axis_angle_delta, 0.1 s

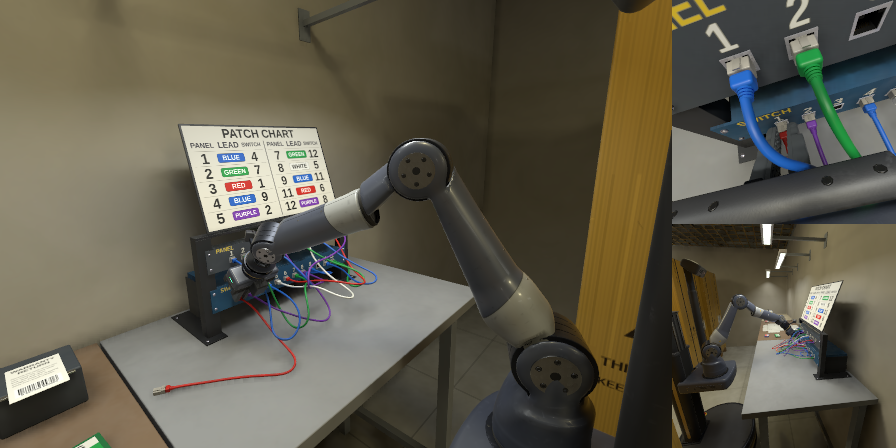R 689 180 946, 68 -2 -73, -2 -100 1, 10. Base. Camera -25 585 1298, 66 -71 -22, -74 -68 -3

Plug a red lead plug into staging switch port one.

position: 1.4 0.0 0.1; rotation: -0.13 -0.77 0.63 0.4; gripper: 0.0
base: 0.0 0.0 0.0
